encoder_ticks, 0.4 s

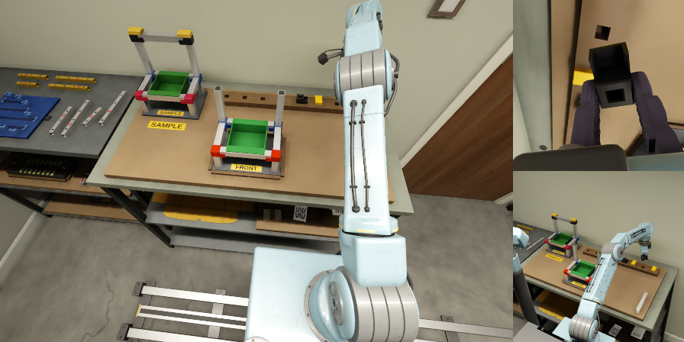R joints -7 60 -28 46 -4 94 24, 747 -34 148, 0 0 -100, -91 -41 0, 26. Torso joints 534. Base. Camera 10 192 658, 54 6 -84, 10 -99 0
1971,2728,1731,2571,2004,3116,2324,26,534,0,0,2048

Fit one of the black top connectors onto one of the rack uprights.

1947,2668,1745,2631,1979,3112,2141,16,534,0,0,2048
